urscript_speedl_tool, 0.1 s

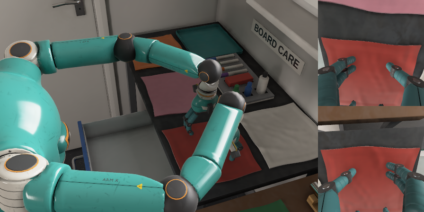R 181 784 597, -1 100 0, -95 -1 -31, 69, tips 0 -44 146, 12 42 146, -12 42 146. L 141 784 741, -1 100 -1, 96 1 30, 70, tips 0 44 145, 12 -43 147, -12 -43 147. Base. Camera 1622, -1 68 73, 100 1 0

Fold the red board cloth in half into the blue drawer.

speedl(in_tool([-0.006, -0.003, 0.035, 0.00, 0.00, 0.00]), a=5) # right
rq_move(116) # right
set_thumb([0.000, 0.000, 0.000]) # right
set_index([0.000, 0.000, 0.000]) # right
set_middle([0.000, 0.000, 0.000]) # right
speedl(in_tool([0.008, 0.010, 0.033, 0.00, 0.00, 0.00]), a=5) # left
rq_move(113) # left
set_thumb([0.000, 0.000, 0.000]) # left
set_index([0.000, 0.000, 0.000]) # left
set_middle([0.000, 0.000, 0.000]) # left
set_base([0.000, 0.000, 0.00])
